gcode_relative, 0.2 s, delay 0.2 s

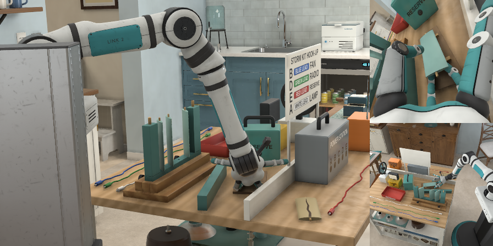R 480 -504 53, 90 -7 -44, -44 3 -90, 57, tips 0 -38 147, 111 -36 131, 21 29 147, -21 29 147, -113 -37 129. Base. Camera -1334 -474 620, 97 9 -21, 8 -100 -4

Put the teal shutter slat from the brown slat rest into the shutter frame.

G91 G1 X-0.3 Y-0.4 Z-1.2 A0.0 B0.0 C0.0 S40.2
M100 (thumb) 0.0 3.1 0.0
M100 (middle) -2.2 -2.8 0.0
M100 (ring) 2.3 -2.9 0.1
